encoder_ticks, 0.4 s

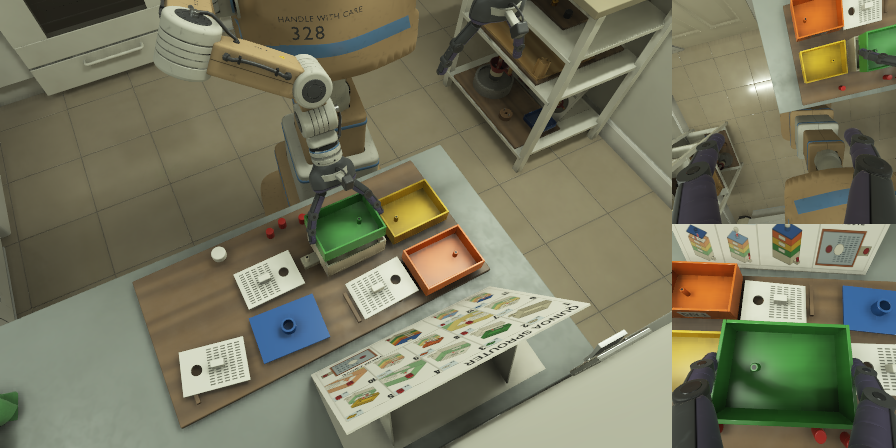R joints 115 8 -119 104 -57 -15 -97, 486 -91 110, 52 10 -85, 19 -98 0, 126, tips 0 -76 145, 0 77 145. L joints 158 11 -130 91 -73 64 -116, 357 202 352, 0 0 -100, 0 -100 0, 126, tips 0 75 146, 0 -74 147. Torso joints 507. Base. Camera 960 -238 988, -47 13 -87, 27 96 -1
3352,2139,699,3227,1400,1878,949,126,0,-76,145,0,77,145,3846,2179,565,3081,1217,2777,733,126,0,75,146,0,-74,147,507,0,0,2048

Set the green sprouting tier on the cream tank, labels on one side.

3344,2144,696,3221,1413,1874,933,122,0,-54,151,0,43,153,3846,2179,565,3081,1217,2777,733,126,0,75,146,0,-74,147,507,0,0,2048
